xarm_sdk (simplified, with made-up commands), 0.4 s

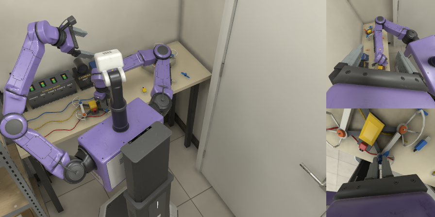R 355 -128 57, 0 0 -100, 38 -92 0, 13. L 306 -63 512, -6 -78 -63, -86 36 -37, 94. Base. Camera -637 470 1318, 46 -48 -75, -71 -71 2
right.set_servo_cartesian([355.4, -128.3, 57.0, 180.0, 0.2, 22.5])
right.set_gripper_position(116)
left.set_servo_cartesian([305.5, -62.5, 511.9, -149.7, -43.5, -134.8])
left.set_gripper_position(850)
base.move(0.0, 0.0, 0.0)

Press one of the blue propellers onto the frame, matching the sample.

right.set_servo_cartesian([355.7, -128.3, 46.7, 179.9, 0.1, 22.6])
right.set_gripper_position(0)
left.set_servo_cartesian([305.7, -62.4, 511.9, -149.7, -43.5, -134.8])
